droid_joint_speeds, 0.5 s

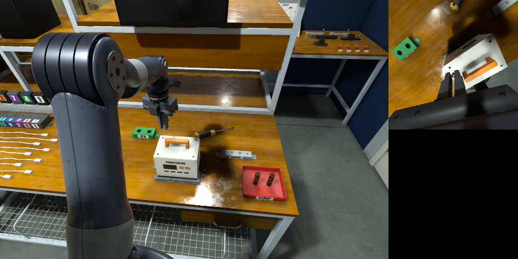R joints -1 34 77 0 70 -162, 540 9 201, -2 -1 -100, -29 -96 1, 8. Torso joints 575. Base. Camera -9 -187 710, 72 11 -68, 13 -99 -3

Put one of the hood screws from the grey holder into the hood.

[-0.04, 0.06, 0.08, 0.00, -0.14, -0.16, 1.00, 0.000, 0.000, 0.000, 0.000]
